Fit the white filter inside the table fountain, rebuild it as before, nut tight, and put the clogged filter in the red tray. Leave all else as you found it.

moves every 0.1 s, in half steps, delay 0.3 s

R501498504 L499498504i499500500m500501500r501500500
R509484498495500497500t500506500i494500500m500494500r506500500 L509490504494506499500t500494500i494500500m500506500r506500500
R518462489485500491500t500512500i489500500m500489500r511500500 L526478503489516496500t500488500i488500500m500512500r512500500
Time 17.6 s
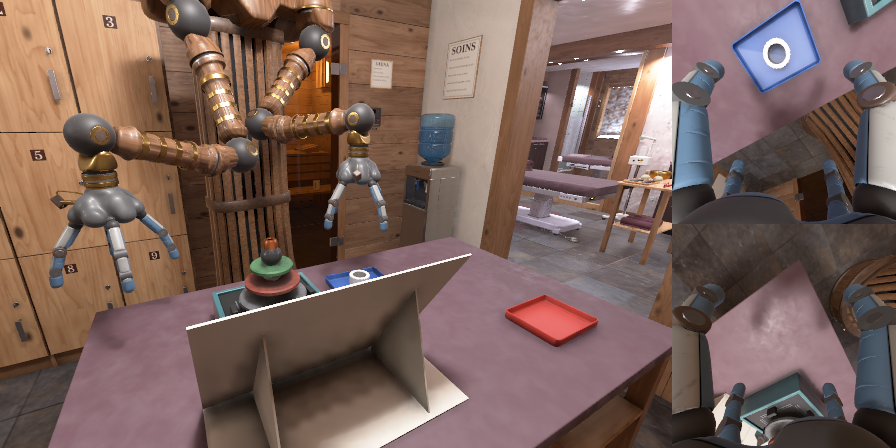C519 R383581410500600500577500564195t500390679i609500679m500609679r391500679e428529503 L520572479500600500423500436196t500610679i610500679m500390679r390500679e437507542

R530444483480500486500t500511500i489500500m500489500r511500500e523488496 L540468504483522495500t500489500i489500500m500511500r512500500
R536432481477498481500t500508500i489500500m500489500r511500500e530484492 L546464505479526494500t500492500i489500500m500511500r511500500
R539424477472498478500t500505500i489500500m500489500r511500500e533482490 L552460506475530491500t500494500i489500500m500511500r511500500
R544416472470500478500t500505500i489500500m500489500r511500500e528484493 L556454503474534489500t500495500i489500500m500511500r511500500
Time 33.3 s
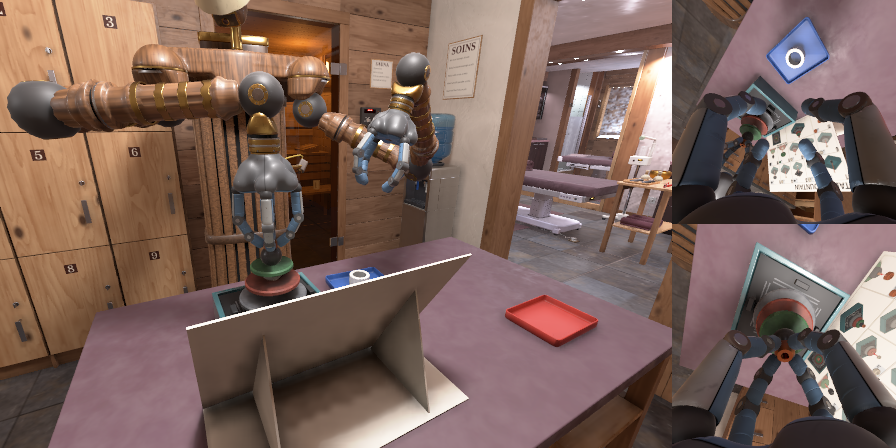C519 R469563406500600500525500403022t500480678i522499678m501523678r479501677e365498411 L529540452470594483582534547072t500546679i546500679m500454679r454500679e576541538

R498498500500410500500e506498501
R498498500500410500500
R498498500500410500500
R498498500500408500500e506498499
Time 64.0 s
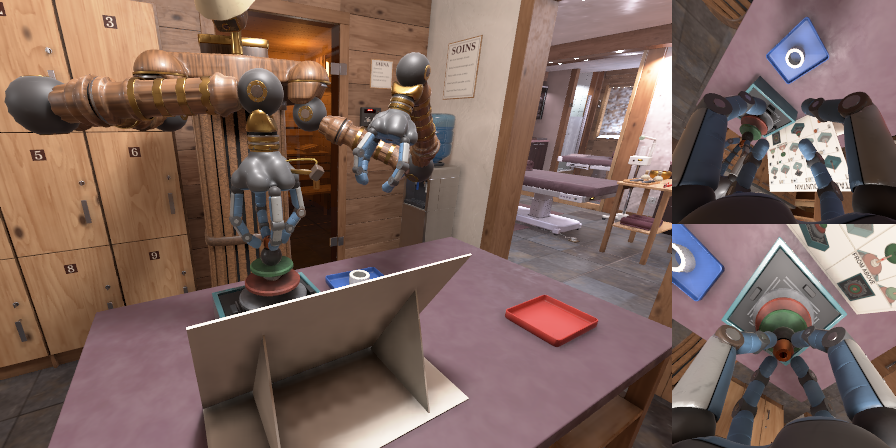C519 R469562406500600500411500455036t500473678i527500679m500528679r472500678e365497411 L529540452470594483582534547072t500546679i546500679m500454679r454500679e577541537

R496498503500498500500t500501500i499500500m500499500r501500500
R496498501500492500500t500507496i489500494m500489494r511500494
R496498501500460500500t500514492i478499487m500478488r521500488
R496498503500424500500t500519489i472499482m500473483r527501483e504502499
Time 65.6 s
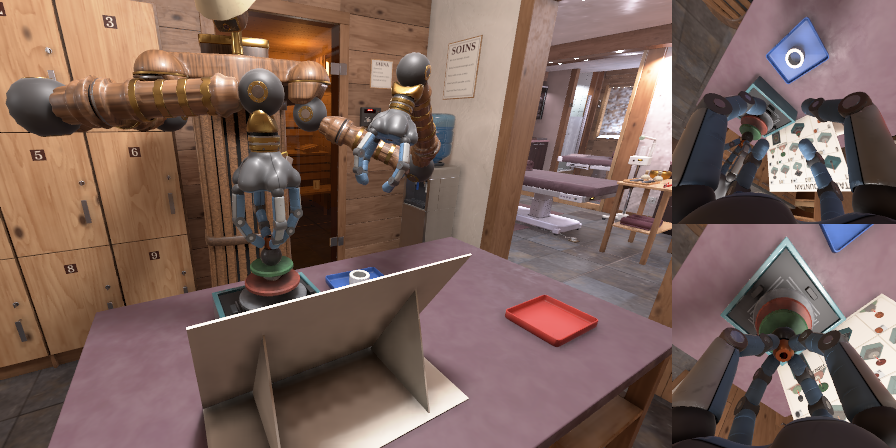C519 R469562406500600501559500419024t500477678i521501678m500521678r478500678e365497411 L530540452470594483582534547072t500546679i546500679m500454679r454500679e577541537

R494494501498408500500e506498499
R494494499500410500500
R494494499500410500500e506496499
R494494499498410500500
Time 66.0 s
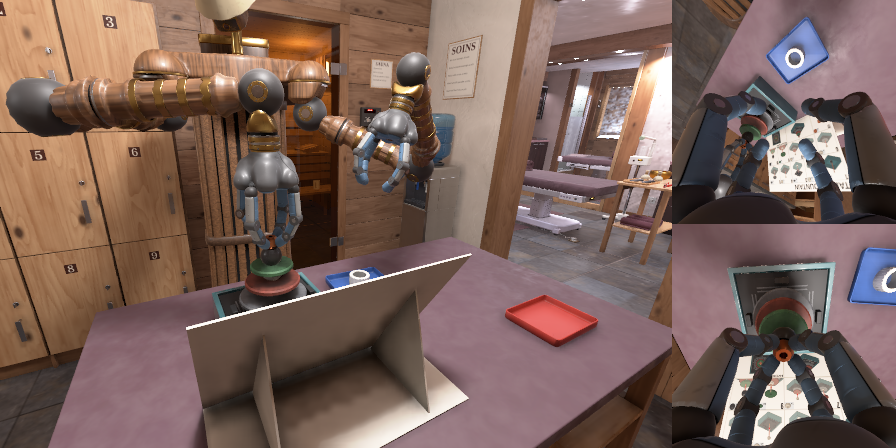C519 R469562406500600500597500477024t500478678i521501678m500521678r478500678e365498411 L530540452470594483582534547072t500546679i546500679m500454679r454500679e577541537

R494494499498410500500
R494494499500410500500e506498499
R496494499498408500500
R496492499498408500500e506496499
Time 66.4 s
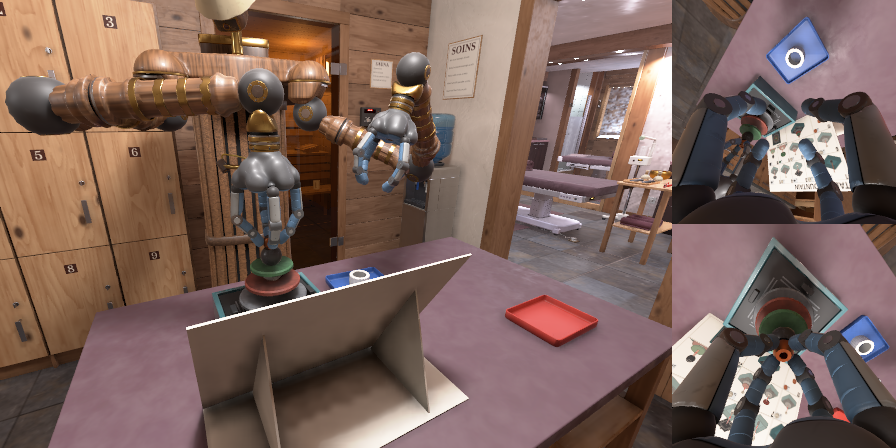C519 R469562406500600500589500546024t500478678i521501678m500521678r478500678e365497411 L529540452470594483582534547072t500546679i546500679m500454679r454500679e577541537

R496492499498410500500e506496499
R496494499498410500500e504498499
R496494499500410500500
R496496499500410500500e504500499
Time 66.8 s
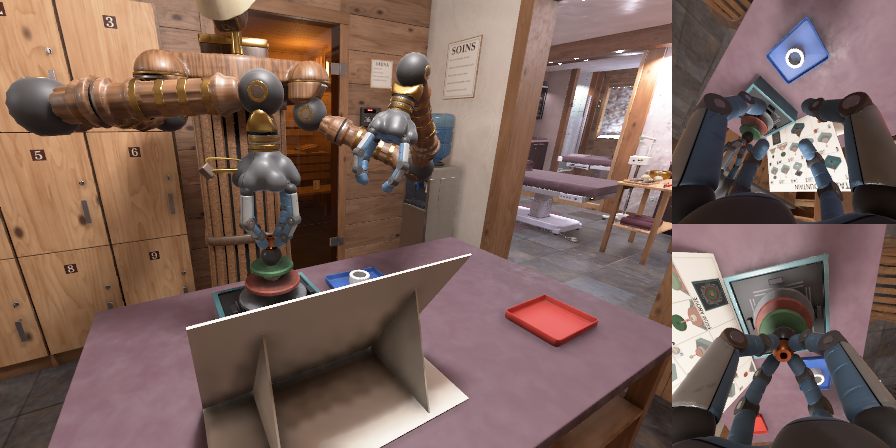C519 R469562406500600500537500593024t500478678i521501678m500521678r478500678e365497411 L529540452470594483582534547072t500546679i546500679m500454679r454500679e577541537

R496496499500410500500
R496496501498410500500
R496498501498408500500e504500499
R496498501500418500500
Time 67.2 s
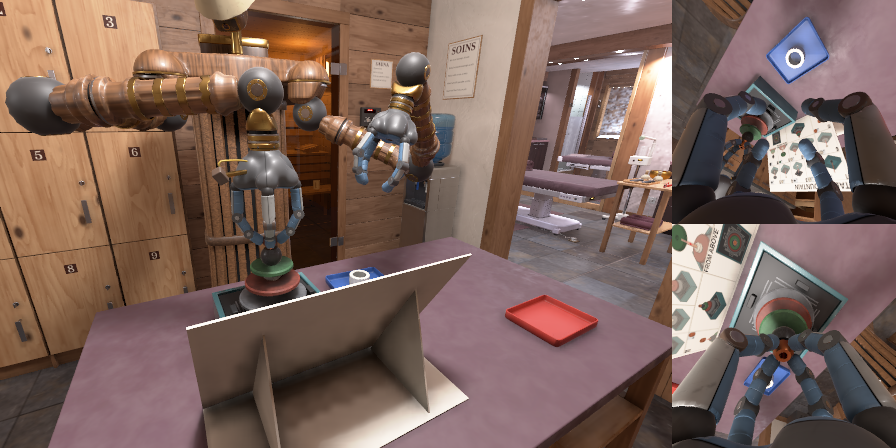C519 R469561406500600500469500595024t500478678i521501678m500521678r478500678e365497411 L529540452470594483582534547072t500546679i546500679m500454679r454500679e577541537

R498496500500452500500
hold
hold
R496496501 L496498501
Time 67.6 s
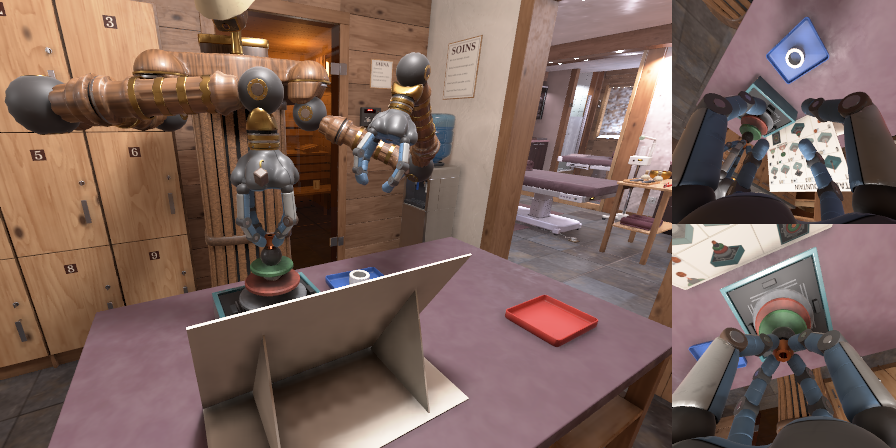C519 R469561406500600500416500554023t500477678i521501678m500521678r478500678e365497411 L529540452470594483582534547072t500546679i546500679m500454679r454500679e577541537

R496484501 L490506498498508498500e507490503
R494468501500504498500t500518489i475496484m499475485r526499484e502482500 L480520491493516497500e512480512
R487452496500518498500e494472501 L469536482489528494500e512476512
R474446490500536500500e486472500 L458550476485542492500e511474508
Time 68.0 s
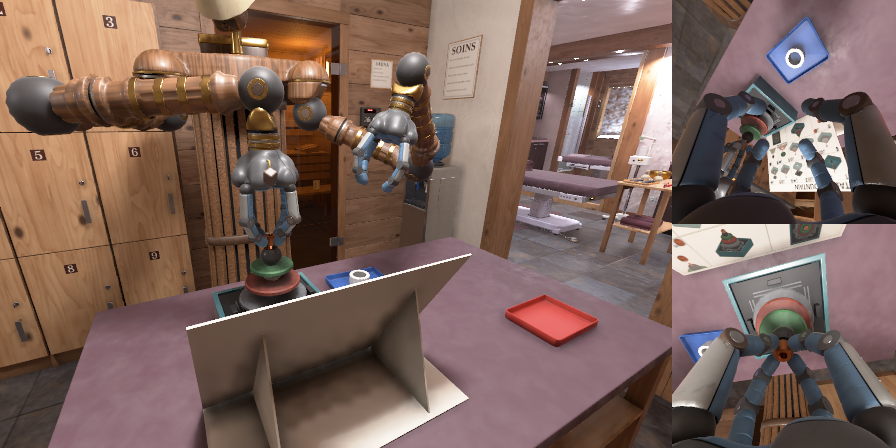C519 R469561406500600500412500548023t500477678i521501678m500521678r478500678e365497411 L529540452470594483582534547072t500546679i546500679m500454679r454500679e577541537

R455464481500564500500e470482501 L444566466482554489500e517458504
R441488471500590500500e454494503 L437578459478562487500e506476489
R434498464502600500500e450498504 L433582458476564487500e486518472
R434498465502602500500e450500506 L433584458476564487500e474542461
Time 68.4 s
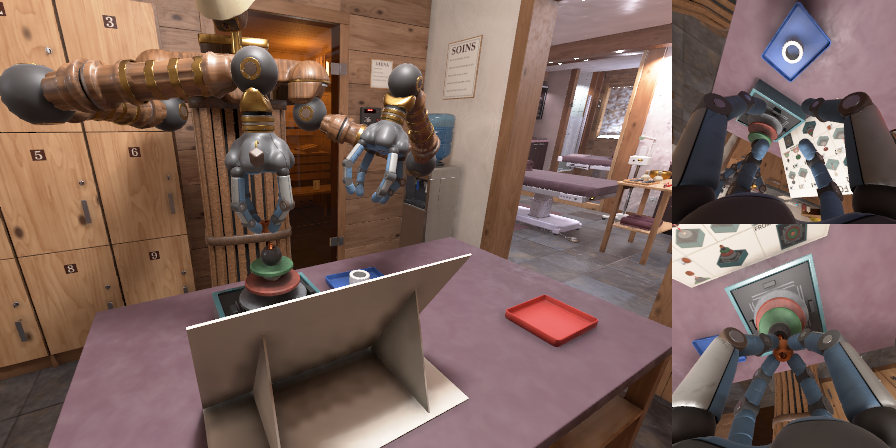C519 R466552404500600500420500561023t500477678i521500678m500520678r478500678e362491411 L523548447471594483591533525072t500546679i546500679m500454679r454500679e580536540

R436498467500602500500i475498484m498476485r525498484e451498507 L433584460476566487500e472540460
R436498467500602500500e455500507 L435580461478564487500
R434502467500602500500e451496509 L442570466480556487500
R434510467500600500500e457504509 L451560471482546489500
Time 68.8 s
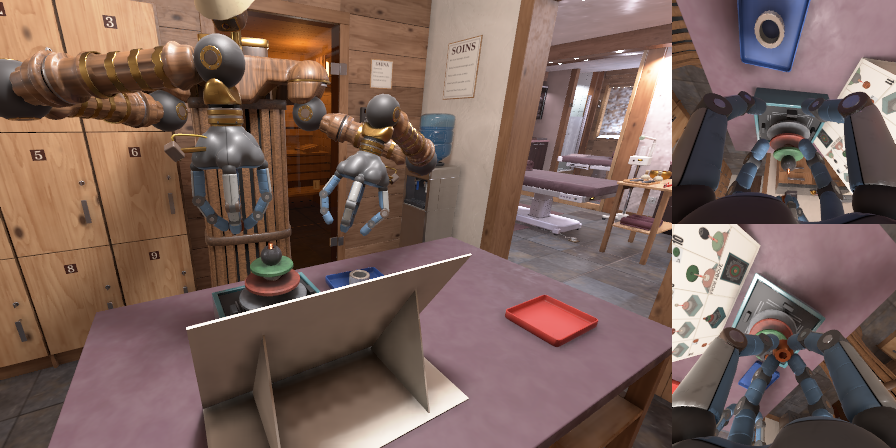C519 R453550397500600500482500598023t500477678i521499678m500520677r478500678e350490412 L510566438471594482594524474072t500546679i546500679m500454679r454500679e578537535

R434532467500600502500e459518508 L464542479487534492500
R437556469500598502500e457526511 L478526487489520496500
R445584472500588500500e463544510 L489512496494510499500
R454600475500576500500e469560509 Le497506496
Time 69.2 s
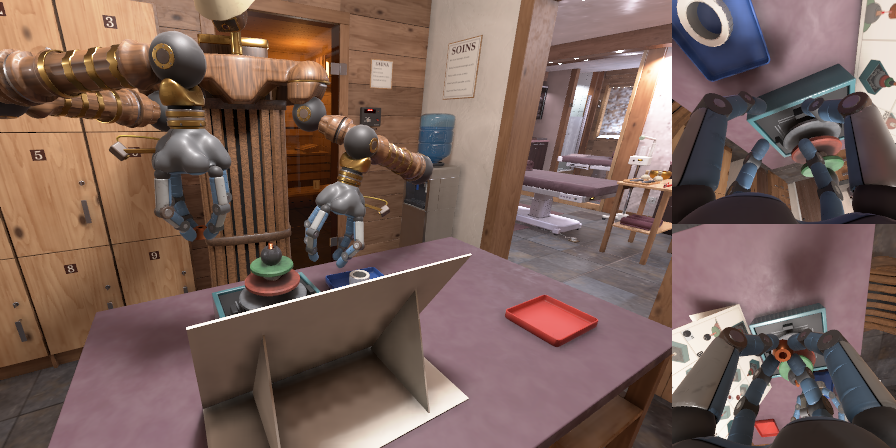C519 R441551390500600500549500587023t500477678i521500678m500520677r478499678e338490415 L498581430472594482577511437072t500546679i546500679m500454679r454500679e573542527

R458608478498566500500e475562510
R461614482498560500500e479568511
R463612483498556500500t500519489m498477486r525497485e487564510
R469608484500550500500e492564511
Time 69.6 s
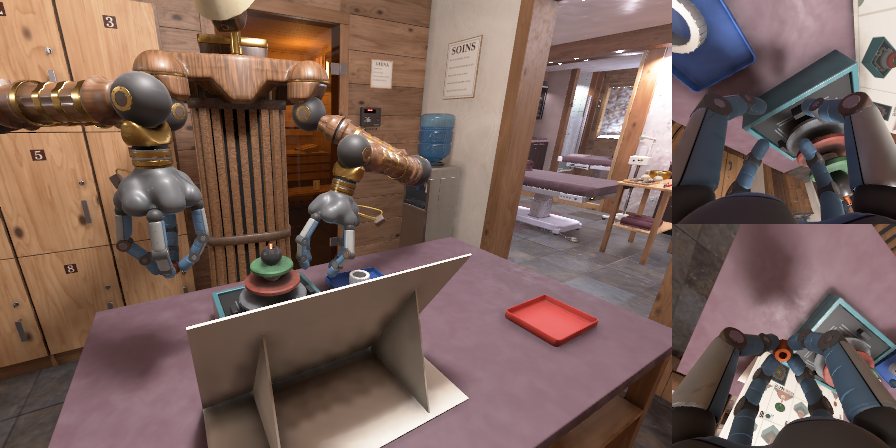C519 R427569382500600501596500527023t500477678i521500678m500520677r478499678e328499417 L494586427472594481568505426072t500546679i546500679m500454679r454500679e572543525

R476596489500538500500e498560510
R483582494498524500500e503548508
R494564499498512500500
R498550502498504500500
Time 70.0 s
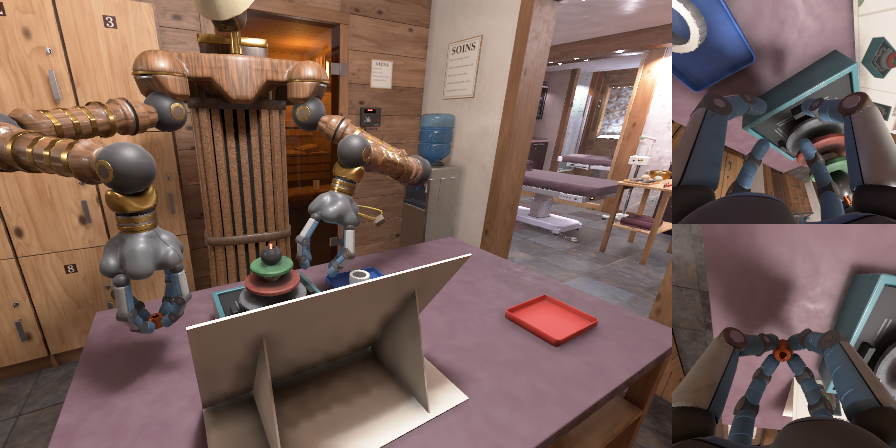C519 R419592378500600501599501488023t500477678i521500678m500520677r478499678e324513420 L494586428471594481568505427072t500546679i546500679m500454679r454500679e572544525

R498538502
R498528502
R500514502
R500502502
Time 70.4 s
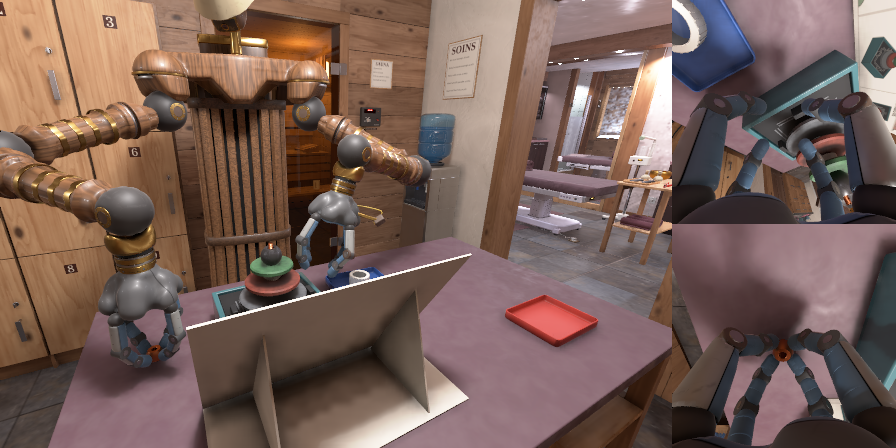C519 R417611377500600501596501471023t500477678i521500678m500520677r478499678e324522422 L494586428472594481568505427072t500546679i546500679m500454679r454500679e572544525

hold
R498496502500502500500
hold
R500498502
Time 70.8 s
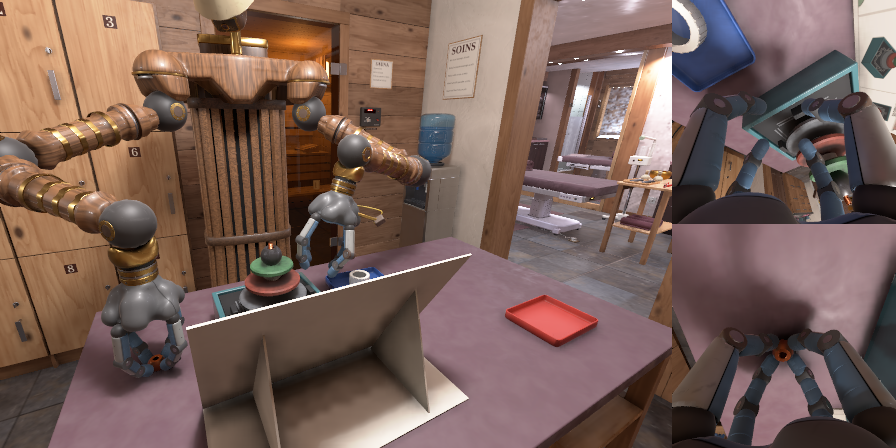C519 R416615376499600500596501471023t500477678i521500678m500520677r478499678e325525422 L494586428471594481568505427072t500546679i546500679m500454679r454500679e572544525

hold
hold
L500500502
R503496504 L500500500
hold
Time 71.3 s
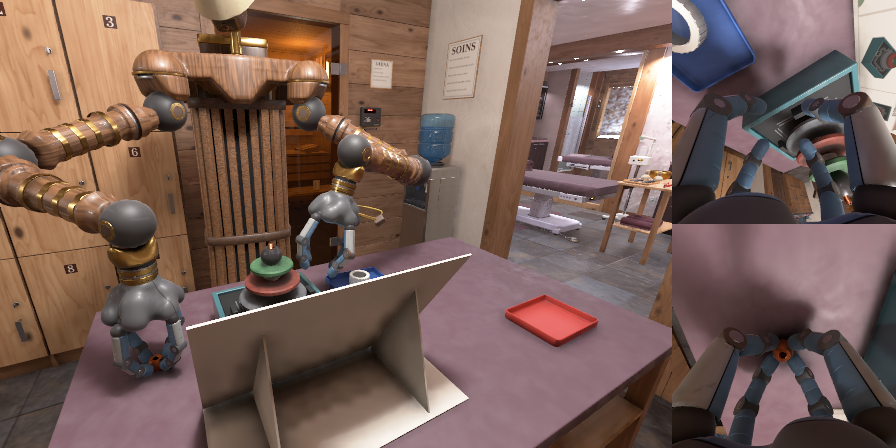C519 R416615376499600501596501470023t500477678i521500678m500520677r478499678e325525422 L494586428471594481568505427072t500546679i546500679m500454679r454500679e572544525

hold
hold
Rt500510495i487499493m499488494r513498493
Rt500499500i499500500m500499500r501500500
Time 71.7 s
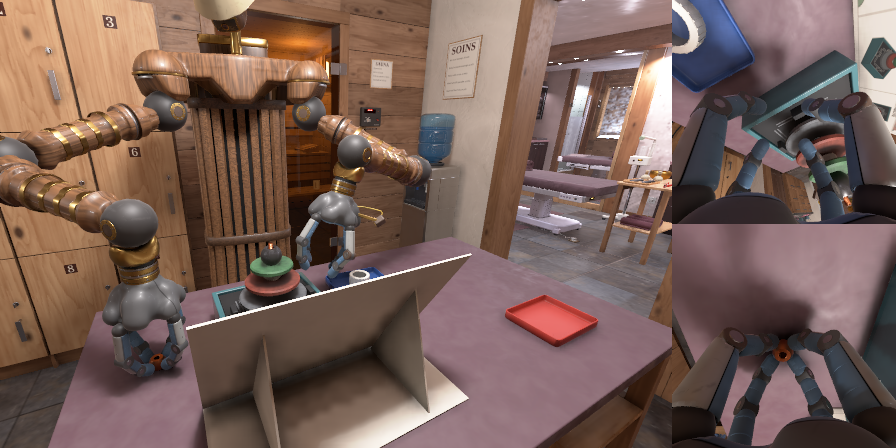C519 R417615377499600501596501470023t500477678i521500678m500520677r478499678e325525422 L495586427471594481568505427072t500546679i546500679m500454679r454500679e572544525

Ri501500500m500501500r499500500
R500498502500502498500t500499500i501500500m500501500r499500500
Rt500499499i501500499m500502499r499500499
R498496502t500498499i502500499m500502499r498500499
R498484502t500491500i511500500m500511500r490501500
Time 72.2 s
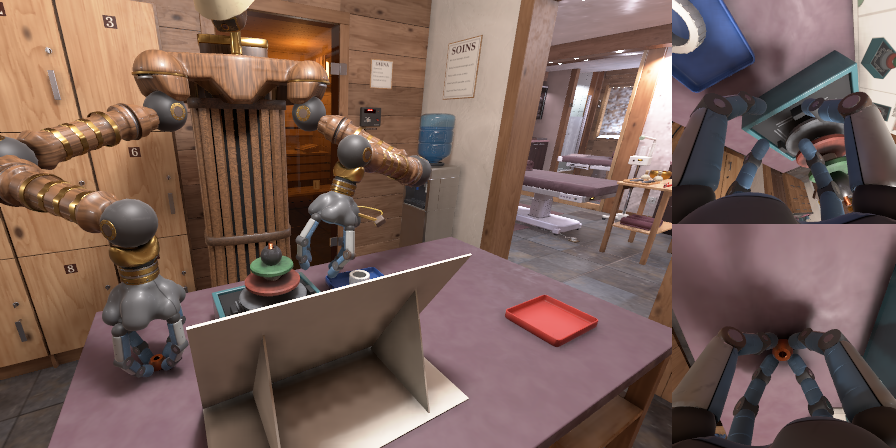C519 R417615377500600501595501470028t500474679i523500679m500522678r476499679e325525422 L495586427471594481568505427072t500546679i546500679m500454679r454500679e572544525

R502466502t500486501i516500501m500516501r485501501e505480493
R513442504502506498500t500483501i519500501m500520501r482501501e507472491
R528424510507514493500t500489500m500514501e509474491
R555422518516532483500t500495500e519494491
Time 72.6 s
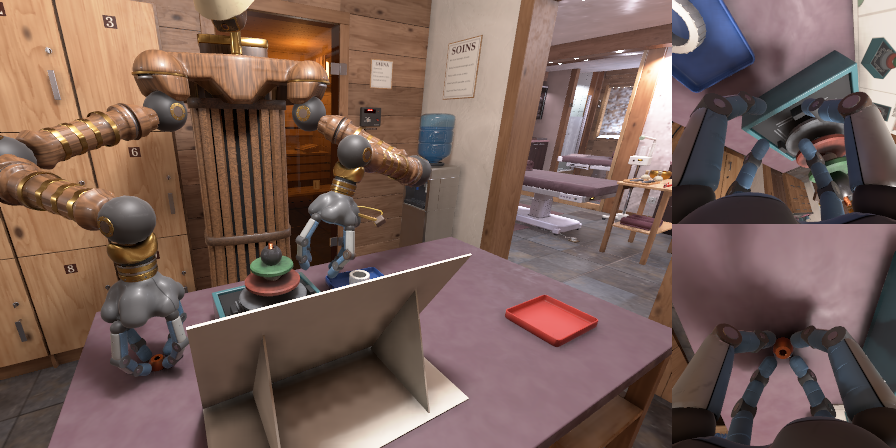C519 R417613377500600500595500470040t500468678i529500678m500528677r470499678e324524422 L494586427471594481568505427072t500546679i546500679m500454679r454500679e572544525

R583430524523546476500e531514491
R587442525527548476500e535522493
R578450523527544480500m500501500r499500500e535520493
R557464518520532485500
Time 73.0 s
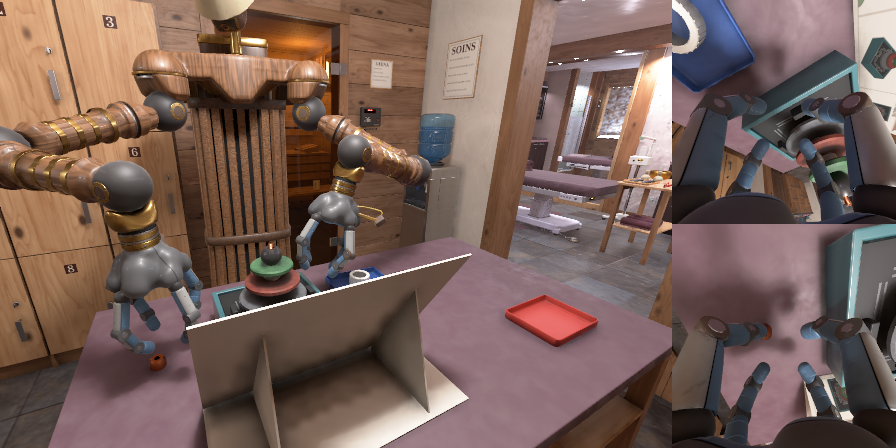C519 R427597379510599507588495453070t500454679i545500679m500544679r455500679e325519421 L495586427471594481568505427072t500546679i546500679m500454679r454500679e572544525

R536478511513520490500
R517488506507510495500
hold
R498498502500500498500
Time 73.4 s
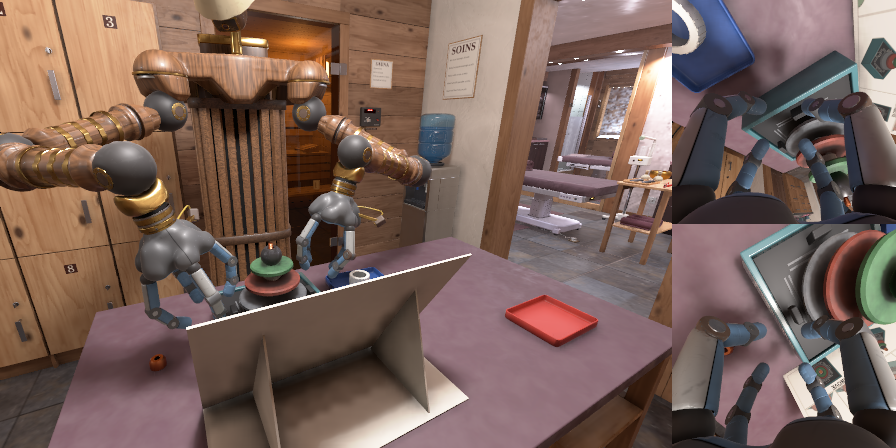C519 R442587384526595518570495429071t500454679i545500679m500545679r454500679e331523419 L495587427471594481568505427072t500546679i546500679m500454679r454500679e572544525

hold
Lt500509500i489500501m500504500r511500501
Li490500502r510500502
R500500502 Li490500502m500503500r520500493
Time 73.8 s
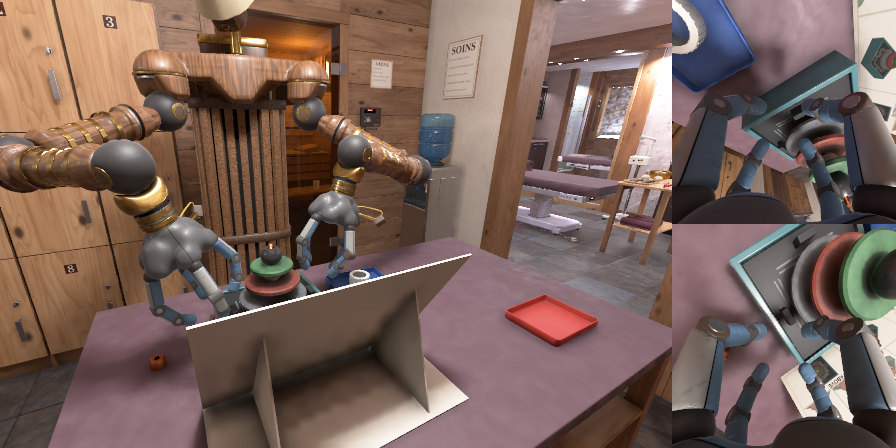C519 R444586384528594520568495427072t500454679i545500679m500546679r454500679e332524419 L495586427471594481568505427072t500546679i546500679m500454679r454500679e572544525

Li490500501r521500491
Li490500501r520500490
Li490500500r519500489
Li490500500r518500488
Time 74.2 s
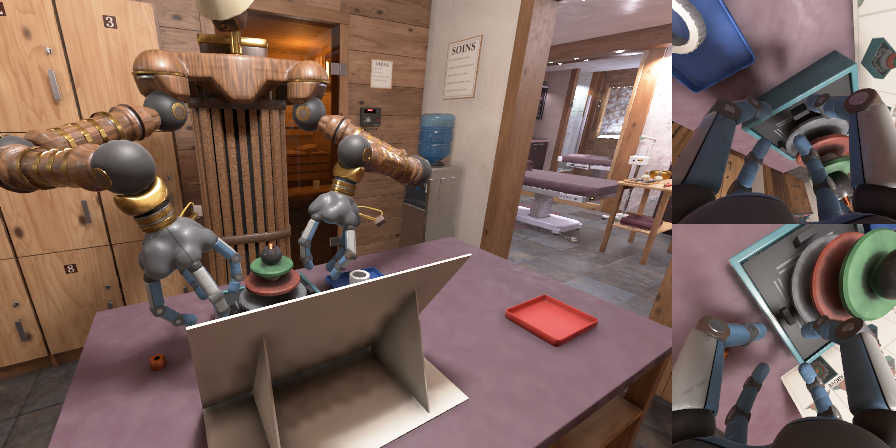C519 R444586384528594520568495427072t500454679i545500679m500546679r454500679e331524420 L495586427471594481568505427078t500555679i536500681m500458679r471500676e572544525

Li490500500r517500487
Li490500499r516500486
Li488500497r515500485
Li490500497r514500484
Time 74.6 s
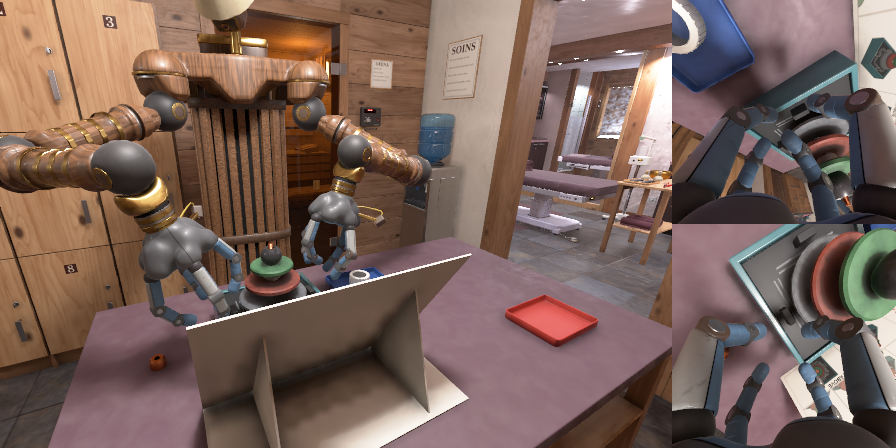C519 R444586384528594520568495427072t500454679i545500679m500546679r454500679e332524419 L495586427471594481568505427078t500555679i524500682m500458679r495500662e572544525

Li494500498r512500483
Lr511500483
Rt500491500i489500500m500497500r511500500 Lr510500482
Ri490500502r510500502 Lr508500482
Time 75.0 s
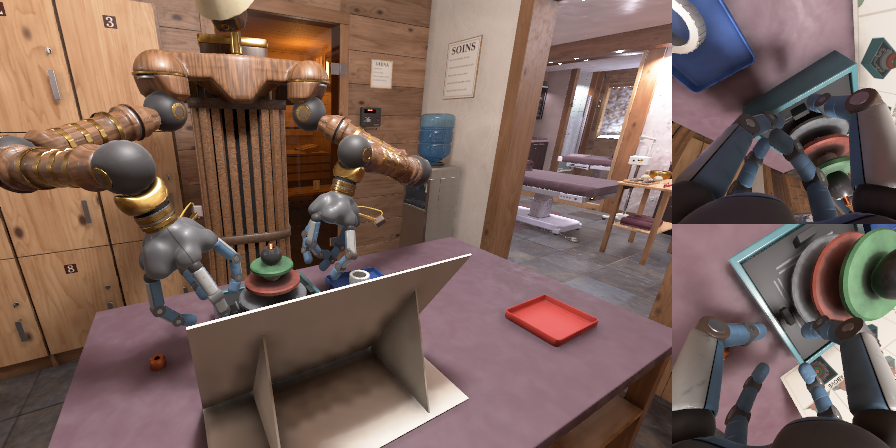C519 R444586384528594520568495427072t500454679i545500679m500546679r454500679e332524419 L495586427471594481568505427078t500555679i511500679m500458679r513500643e572544525

Ri481500493r510500501 Lr505500485
Ri479500491r510500501 Lr502500490
Ri480500490r510500501
Ri481500489r510500500
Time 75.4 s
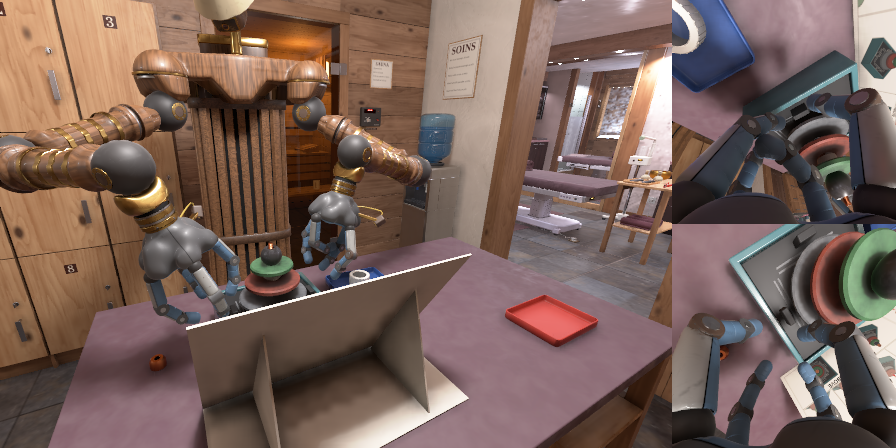C519 R444586384528594520568495427077t500446679i537500680m500543679r462500680e332524420 L495586427471594481568505427078t500555679i510500679m500458679r525500621e572544525

Ri482500488r510500500 Lr500500499
Ri483500487r510500500
Ri484500486r510500499
Ri485500485r511500498
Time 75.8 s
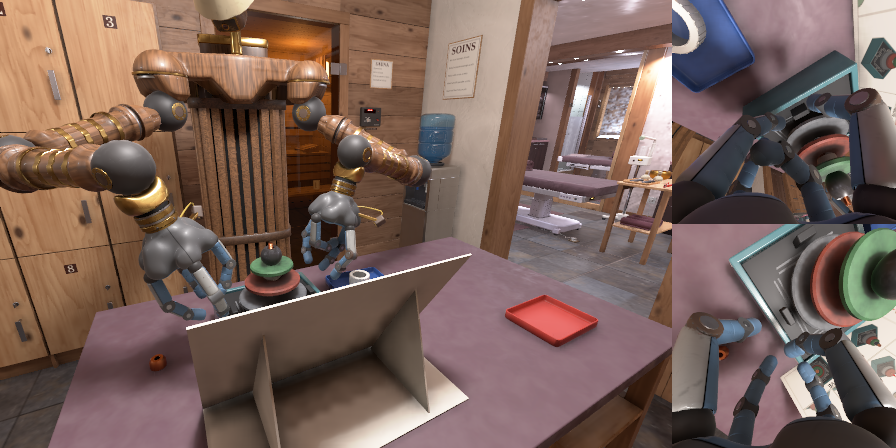C519 R444586384528594520568495427078t500445679i511500666m500543679r474500681e332524419 L495586427471594481568505427078t500555679i510500679m500458679r526500614e572544525

Ri487500484r509500497
Ri488500483r506500498
Ri489500483
R501498504i490500482 L498500502
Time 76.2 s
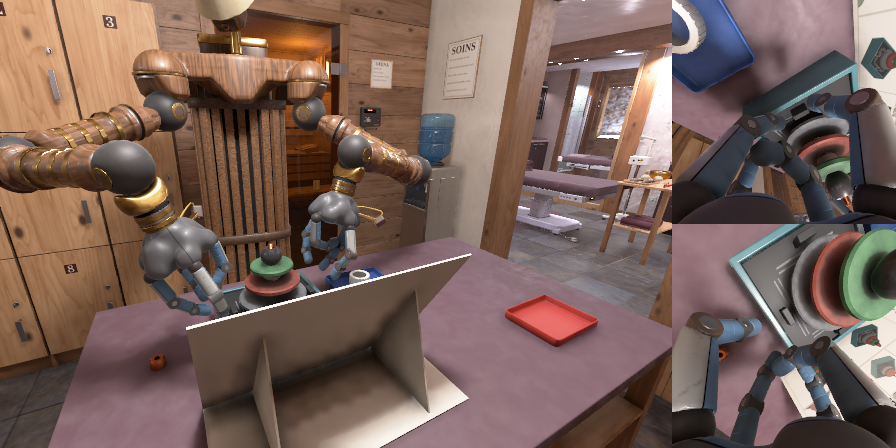C519 R444586384528594520568495427077t500446679i491500648m500543679r486500680e332524419 L495586427471594481568505427078t500555679i510500679m500458679r526500614e572544525

R509502509i492500482 L490502498
R518506513i495500485 L479506493
R525512516i498500490 L472512490
R527516520 L472518488
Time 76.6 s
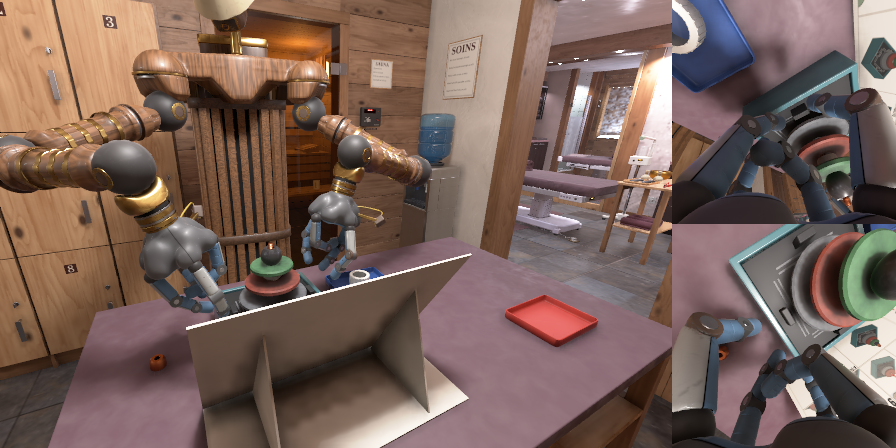C519 R444586384528594520568495427077t500446679i479500629m500543679r490500679e332524420 L495587427471594481568505427078t500555679i510500679m500458679r526500614e572544525

R525520518 L474522488
R523522517e522508497 L476522487
R519524515 L478522489
R516522514 L483522493
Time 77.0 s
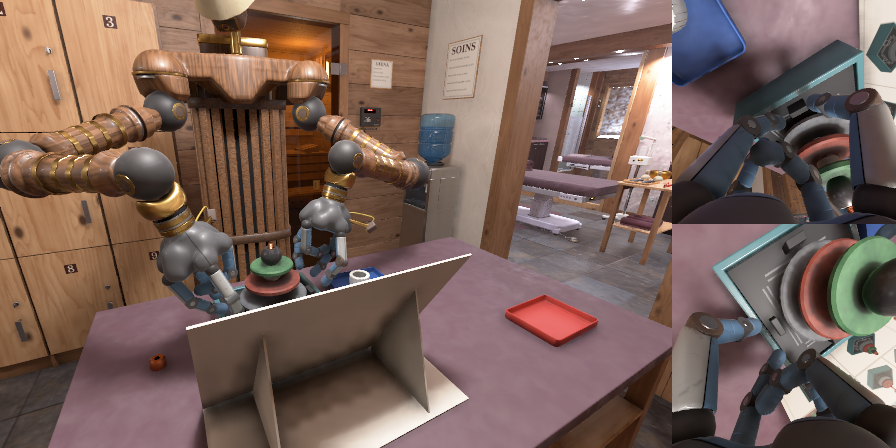C519 R450590388528594520568495427077t500446679i474500614m500543679r490500679e335526419 L489590424471594481568506427078t500555679i510500679m500458679r526500614e569545521

R510520511 L489520496
R503518508 L495516497
R501510506 L498508498
hold
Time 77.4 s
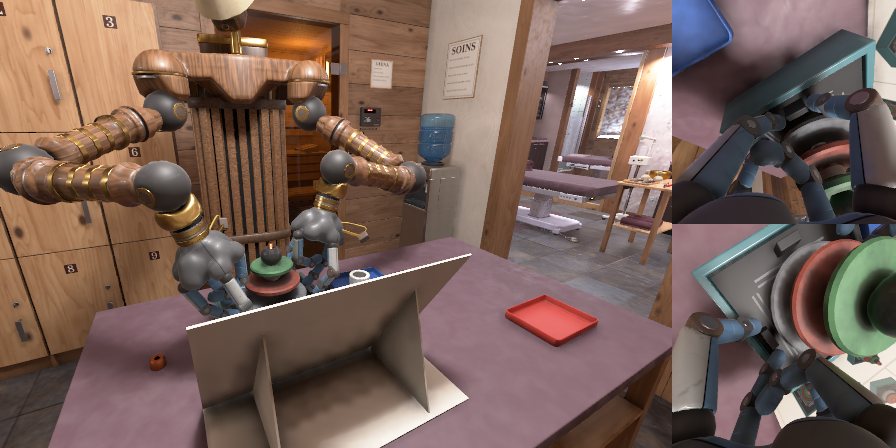C519 R454595391528594520568495427077t500446679i474500614m500543679r490500679e338528419 L484596422471594481568506427078t500555679i510500679m500458679r526500614e566548518

hold
hold
Lt500484503
Lt500486504
Lt500476497
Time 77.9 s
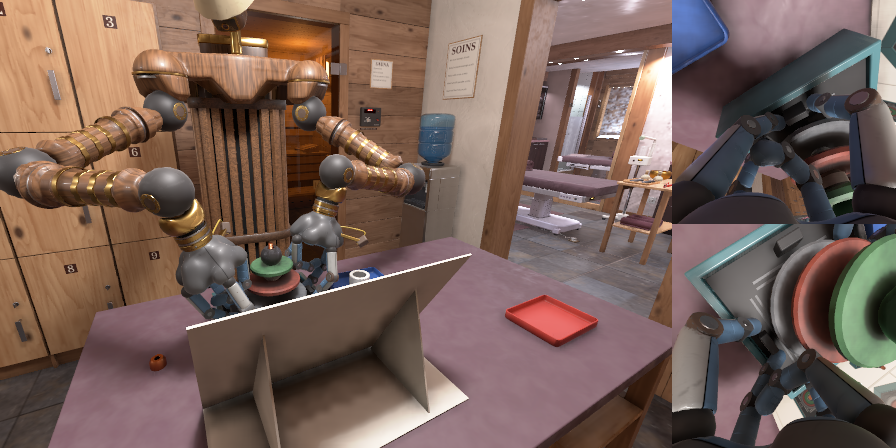C519 R455597391528594520568495427077t500446679i474500614m500543679r490500679e339530419 L484597421471594481568505427078t500555679i510500679m500458679r526500614e565549517

L497502505500500500500t500469491
Lt500467487
Lt500466485i499506499
Lt500465483i499512499
